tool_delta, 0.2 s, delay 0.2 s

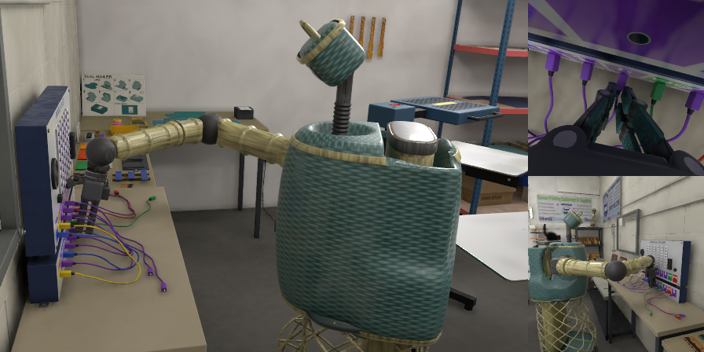R -502 640 1456, -19 97 -17, -24 12 96, 12. Base. Camera 694, 2 30 95, 100 -5 0

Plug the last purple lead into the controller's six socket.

R500500500500500500512 B500500500
